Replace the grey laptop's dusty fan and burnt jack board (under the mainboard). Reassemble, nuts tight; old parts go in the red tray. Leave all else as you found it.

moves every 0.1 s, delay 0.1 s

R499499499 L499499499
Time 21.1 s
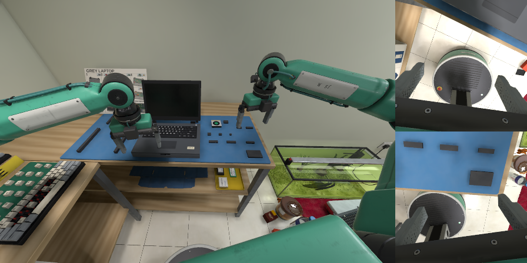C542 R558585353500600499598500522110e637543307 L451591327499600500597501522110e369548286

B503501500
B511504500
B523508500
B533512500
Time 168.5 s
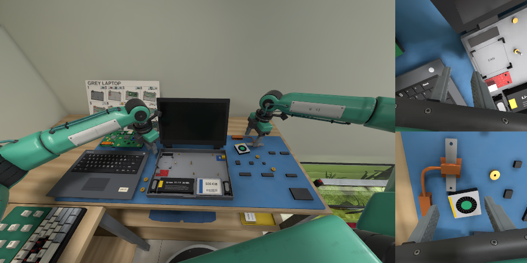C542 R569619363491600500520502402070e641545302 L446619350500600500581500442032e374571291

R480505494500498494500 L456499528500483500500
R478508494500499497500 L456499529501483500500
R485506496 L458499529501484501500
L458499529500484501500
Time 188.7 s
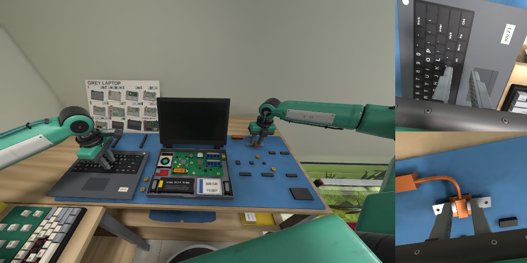C542 R580631369500600500600500497028e641550304 L412614326500600500496500400027e349565258

hold
hold
R500497499
R500488499
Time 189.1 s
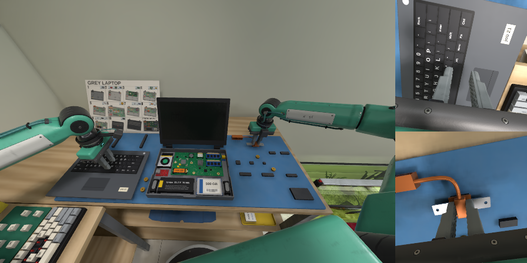C542 R580631369500600500600500497015e641550304 L412614326500600500496500400027e349565258

R500478499
R499473496
R497474490e503493495
R495482481e505494492
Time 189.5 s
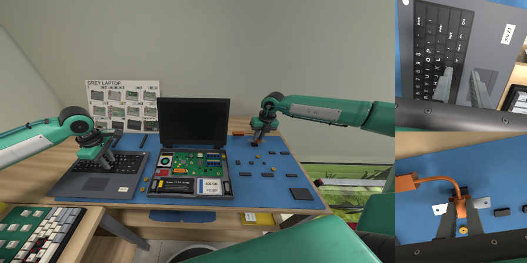C542 R580622368500600500600500497015e642549302 L412614326500600500496500400027e349565258

R493492472
R490497461
R487498453
R484499450
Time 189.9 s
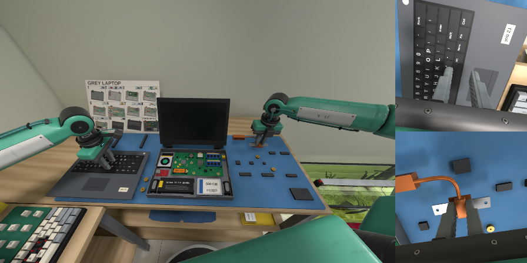C542 R576619354500600500600500497015e646548297 L412614326500600500496500400027e349565258

R478499453
R468499462e492494511
R458500473e482486527
R451500486e472483539
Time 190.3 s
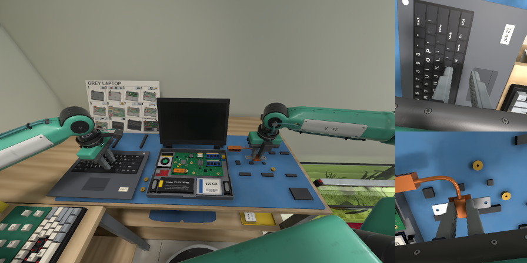C542 R564619337500600500600500496015e647549295 L412614326500600500496500400027e348565259

R448499496e461483546
R447499502e456484546
R447499503e453487543
R448499503e452490539
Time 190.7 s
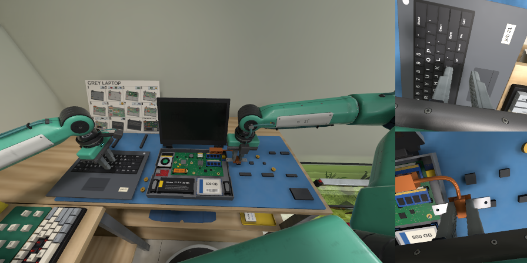C542 R542619335501600500600499497015e632541313 L412614326500600500496500400027e349565258

R447498503e451492535
R447499503e449495532
R447499503e448496528
R448499503e447497524
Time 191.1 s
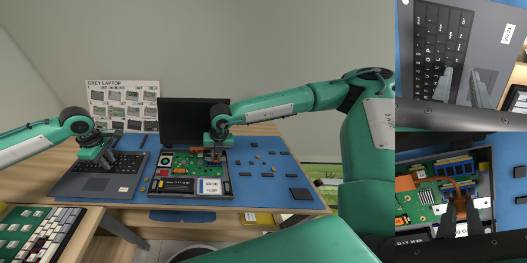C542 R519619337501600500600499497015e610538329 L412614326500600500496500400027e349566258

R449499503e449498520
R449499503e449501517
R451501503e451504514
R460505502e459506510
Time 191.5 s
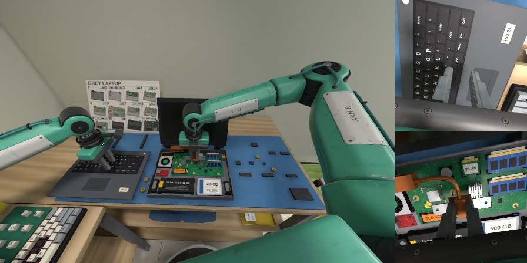C542 R496619339501600499600499496015e587537338 L412614326500600500496500400027e349565258

R472508502e470506506
R486506501
hold
hold
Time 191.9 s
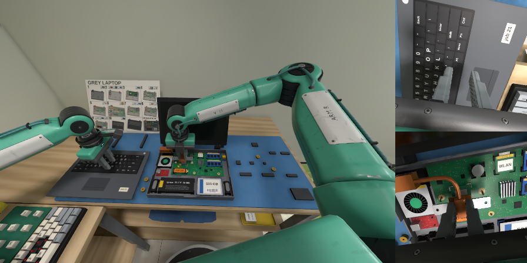C542 R486622339501600500600499497015e574538341 L412614326501600500496500400027e349565258

hold
R501499499
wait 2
R502499500
hold
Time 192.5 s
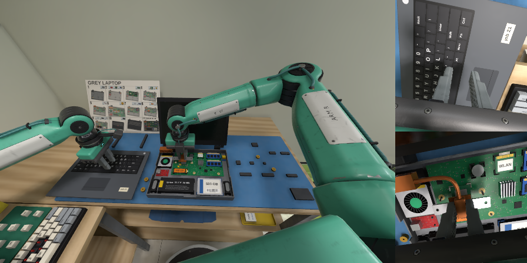C542 R486622339500600500600500497015e574538341 L412614326501600500496500400027e349565258

hold
R501499499
hold
R501502500
R501507500501500501500
R501511501
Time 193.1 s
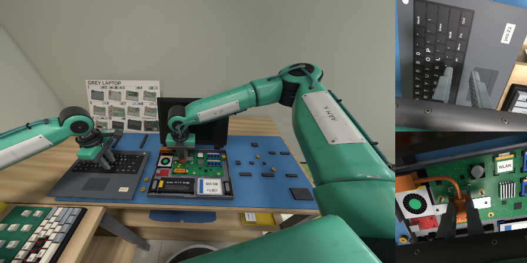C542 R486623340500600500600500497015e574538341 L412614326501600500496500400027e349565258

R502511501
R501510500
R501510499
R501508499501500500500
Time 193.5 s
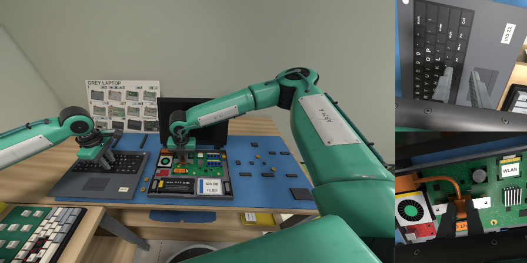C542 R486628340500600500600500497015e574541341 L412614326501600500496500400027e349565258

hold
hold
hold
R501501500500500500511
hold
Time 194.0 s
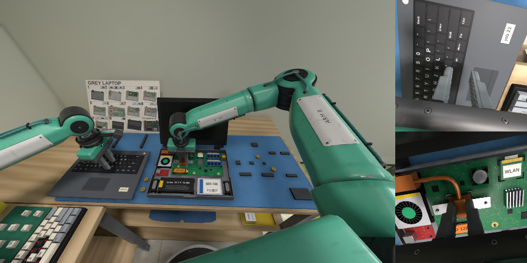C542 R486629340500600501600500497015e573542342 L412614326501600500496500400027e349565258

hold
hold
R501492499
R501479499
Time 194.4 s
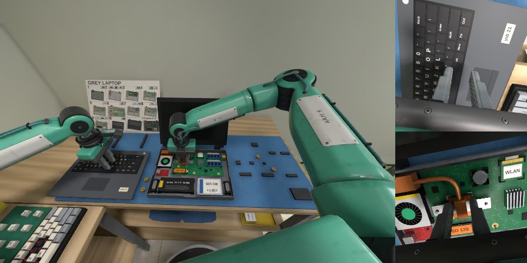C542 R486630340500600501600500496026e573542342 L412614326501600500496500400027e349565258

R507472499
R517476497
R529485496e528491493
R541494496e539494490
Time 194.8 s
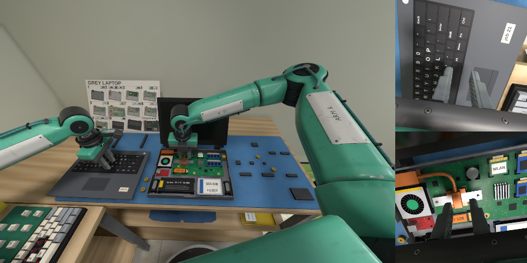C542 R489620340500600501600500497026e578538340 L412614326501600500496500400027e349565258

R550498496
R554499494
R555499494
R555500495e551505476
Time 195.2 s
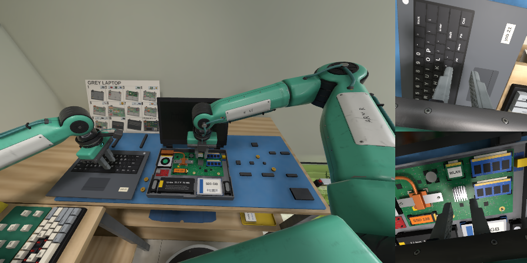C542 R509618338499600501600501497026e598536334 L412614326501600500496500400027e349565258

R555500495e550505472
R555499494e549508468
R555499494e550510463
R555500494e546513460
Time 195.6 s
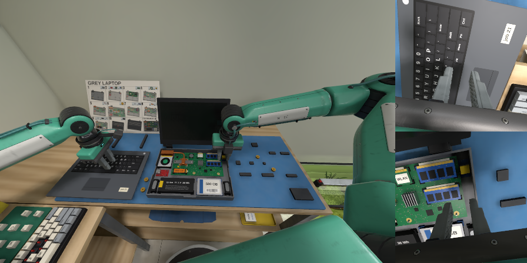C542 R533619336499600501600501497026e622539321 L412614326501600500496500400027e349565258

R555499495499500499500e544514457
R555499495e542517453
R554499495e539520450
R554500494e533522449
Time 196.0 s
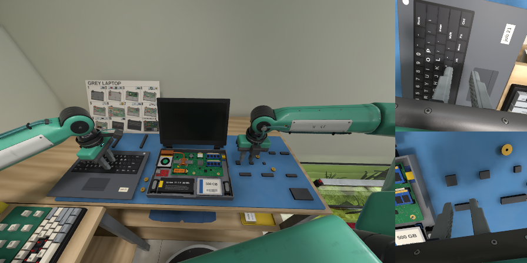C542 R557619334499600500600501497026e643546301 L412614326501600500496500400027e349565258

R554502495
R553507495
R544514496
R530521497
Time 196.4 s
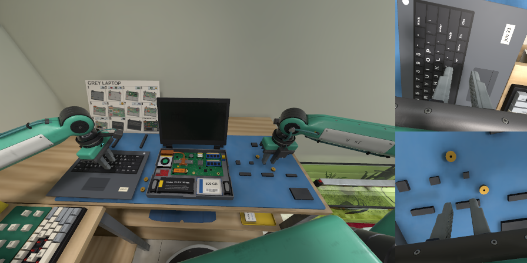C542 R580620331499600500600501497026e656557277 L412614326500600500496500400027e349565258

R516518499
R506508500
hold
hold
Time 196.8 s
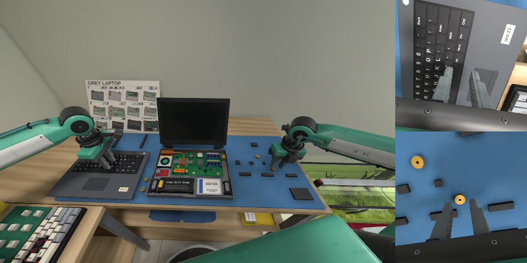C542 R589627331500600500600500497026e658561269 L412614326500600500496500400027e349565258

hold
hold
R499499499
R498499499
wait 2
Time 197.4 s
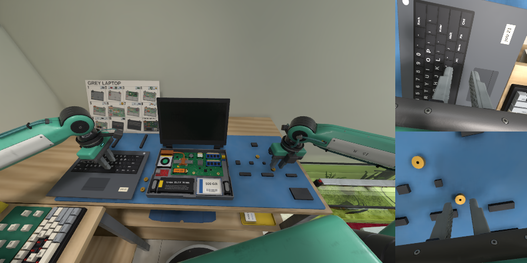C542 R589627331500600500600500497026e658561270 L412614326500600500496500400027e349565258

hold
R500508500 L515502496
R500516501 L532505492
R500517501 L544507490
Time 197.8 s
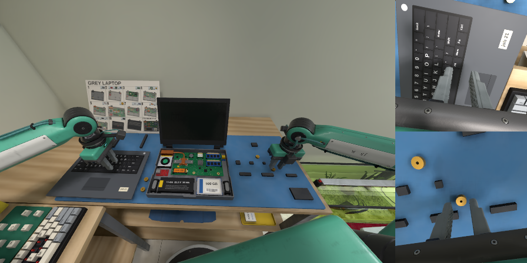C542 R589630331500600500600500497026e658561271 L417615326500600500496500400027e350566260

R500512500 L548508489
R500506499 L548512489e520506531
R499501498500500500474 L545516489
L534519492
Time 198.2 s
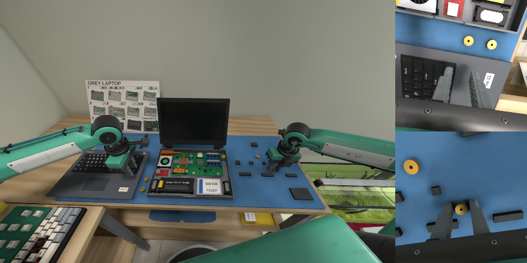C542 R588634331500600500600500497025e657561272 L437620321500600500496500400027e356569272

L521520494
L509513497
L503504498
hold
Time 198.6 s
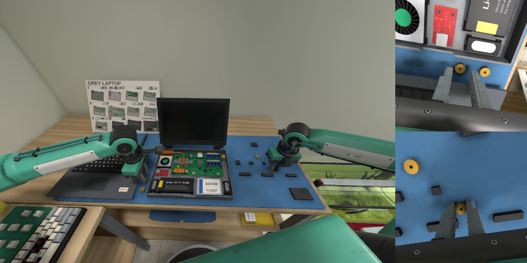C542 R588634331500600500600500497017e657561272 L445627320500600500496500400027e362573279

R499498499 L499499499
R499487499
R500474499
R499471498
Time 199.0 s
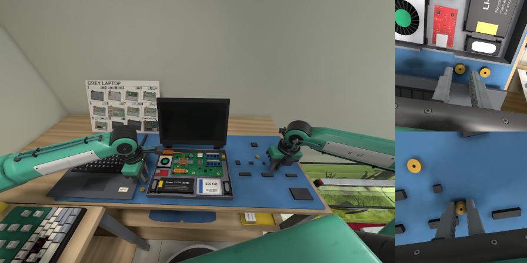C542 R588631331500600500600500497017e657561271 L445627319500600500496500400027e362573278

R496475498500499500500
R489483498500495500500
R480490497500490500500
R468496496500484500500
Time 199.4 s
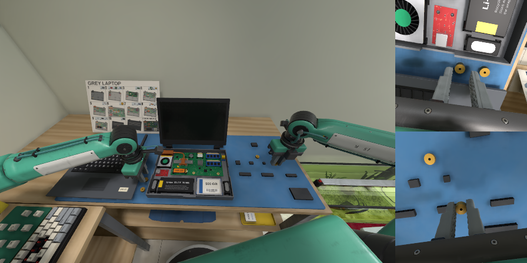C542 R585622331500600500600500502017e657560272 L445626320500600500496500400027e362573278

R458498495500480500500
R452499494500477500500
R449499494500475500500e473481551
R448499493500475500500e468479552
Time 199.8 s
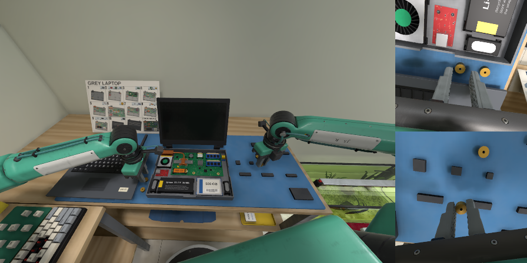C542 R567621329500600500594500533017e651554287 L445626320500600500496500400027e362573278

R449498494500475501500e465482549
R449499494500475501500e459484548
R449500494500475501500
R449503494500475500500
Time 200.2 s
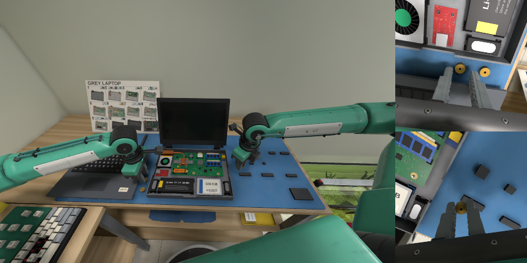C542 R544621327500600500575500566017e635546310 L445626319500600500496500400027e362573278

R453507494500478500500
R464513495500487501500
R477516497
R490511498
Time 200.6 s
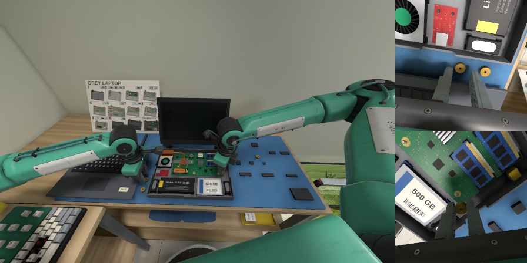C542 R527626325501600499555500583017e617544326 L446626319500600500496500400027e363573278

hold
hold
hold
hold
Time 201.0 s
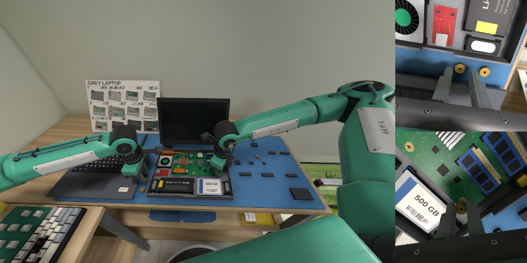C542 R525628325500600499556501583017e613546328 L446626319500600500496500400027e362573278

hold
hold
R501500500 L499500499
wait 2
R500499499
hold
L500504500
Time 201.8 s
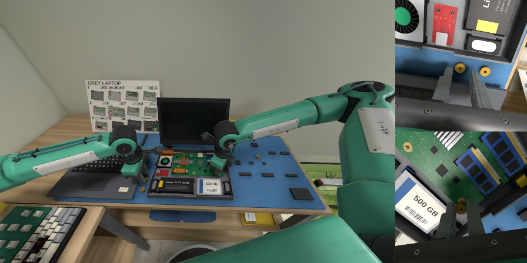C542 R525628325500600499556500583017e614546328 L445627319500600500496500400027e362573278

L501513500
L501517500
L501514500
L500508500
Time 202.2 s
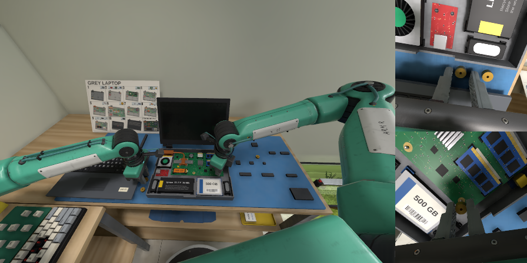C542 R525628325500600499556500583017e614546328 L445631320500600500496500400027e362576278

L500503499
L500500499500500501474
hold
hold
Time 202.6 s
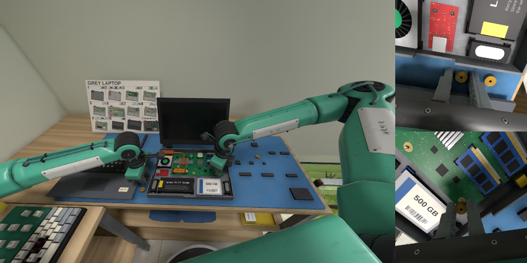C542 R525628325500600500556500583017e614546328 L445634320500600500496500400017e363577278

hold
L500493499
L500480499
L501472500
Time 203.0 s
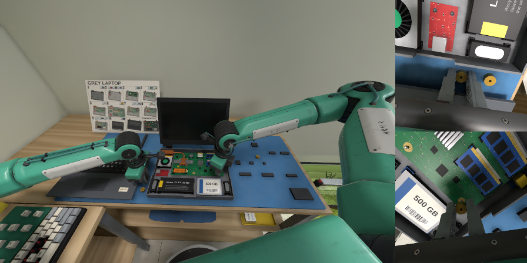C542 R525628325500600499556500583017e614546328 L445633320499600500496500400017e363576278

L502474501
R500499499 L504482501500495500500
L504490502500487500500e503494505
L505495503500482500500
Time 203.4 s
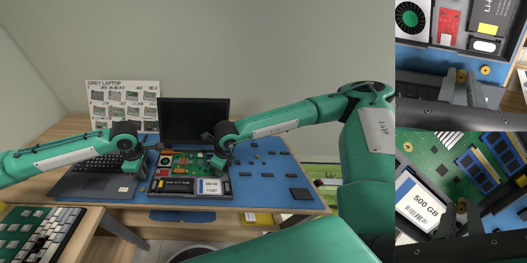C542 R525628325500600499556500583017e614546328 L446623320499600500499500400017e363572280

L506498503500481500500
L507499505500476500500
L510499507500468500500
L514499509500461500500
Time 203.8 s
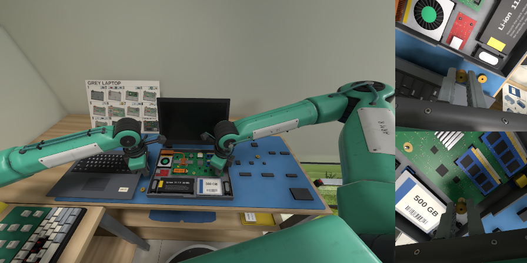C542 R525628325500600500556500583017e614546328 L449621322499600500530500405017e366572282

L516499511500455500500
L517499512500452500500e516503515
L517499512500451500500e515503514
L516499511500451500500e515503513
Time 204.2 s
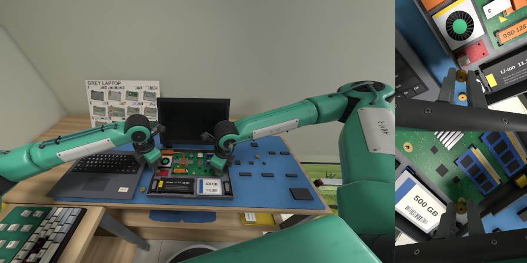C542 R525628325500600499556500583017e614546328 L456621327499600500582500443017e372574288

L516500511500451500500
L517499512500451500500
L517499512500451499500
L516500511500452499500
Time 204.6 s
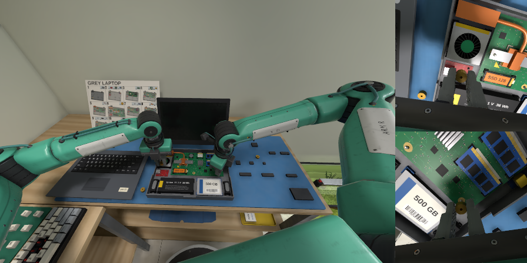C542 R525628325500600500556500583017e614546328 L463621333499600500599501514017e379575294

L515501511500453500500e516506510
L516504511500463500500e518504511
L517509511500481500500
L513509509500494500500
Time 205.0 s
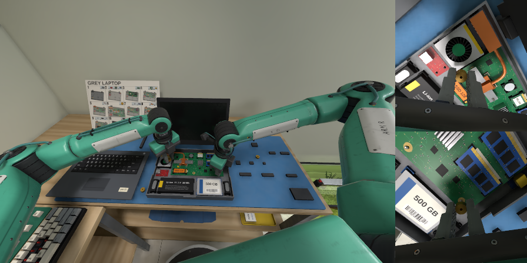C542 R525628325500600500556500583017e613546328 L470622338500600500569500572017e387578299

L506504504
L501500500501500500500
hold
hold
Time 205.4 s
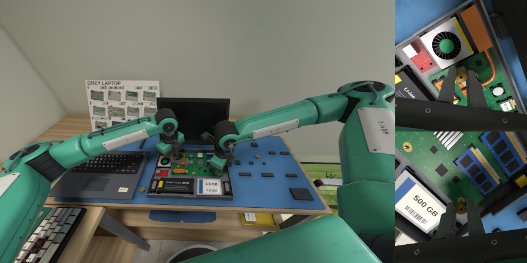C542 R525628325500600499556501583017e613546328 L474625341500600500565500576017e390579301

hold
R499503500501500500500e495498502 L501503498
R498507500e495500503 L502506498
R498508500501500500500 L502507498
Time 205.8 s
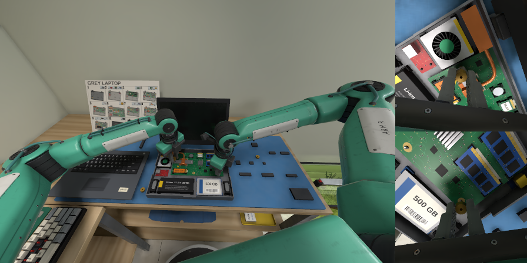C542 R525629325500600500556500583017e613545328 L474626341500600500565500576017e390580301

R499506499501504500500 L501506499500504500500
R499503499500524500500 L500503499500524500500
R499501499500547500500 L500500499501547500500
R500501499500558501500e500505501 L500500499501557500500e499492502
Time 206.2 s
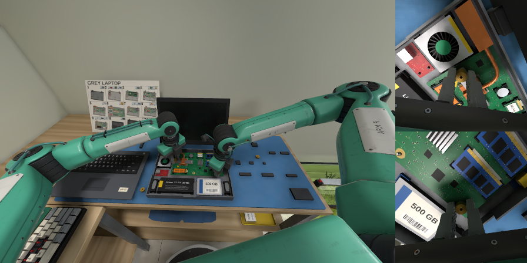C542 R525631325500600501568499574017e612547329 L474628341499600500576501565017e391580301

R500501499500559501500 L500500499500559499500
R500501499500559501500 L500500499500559499500
R500501499500560501500e501505500 L500500499500559500500e498491501
R500501499500560501500 L500500499501559500500
